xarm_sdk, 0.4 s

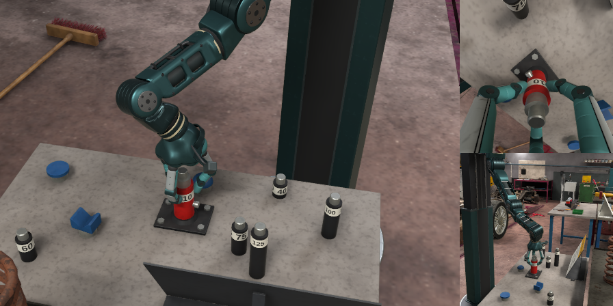R 484 -101 84, -1 0 -100, 61 -79 0, 35, tips 0 -26 151, 23 13 151, -22 13 151. Base. Camera 1234 384 924, -68 -35 -64, -46 89 2
arm.set_servo_cartesian([484.4, -101.0, 84.4, -179.8, 0.3, 37.4])
arm.set_gripper_position(203)
arm.move_thumb(0.0, -25.6, 151.3)
arm.move_index(23.0, 13.3, 151.3)
arm.move_middle(-22.3, 12.9, 151.1)
base.move(0.0, 0.0, 0.0)

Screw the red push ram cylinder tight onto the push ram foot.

arm.set_servo_cartesian([485.0, -101.8, 85.3, -180.2, -0.1, -13.7])
arm.set_gripper_position(119)
arm.move_thumb(0.0, 6.3, 132.3)
arm.move_index(-15.9, -9.6, 121.4)
arm.move_middle(15.6, -9.1, 122.2)
base.move(-0.1, 0.0, 0.0)
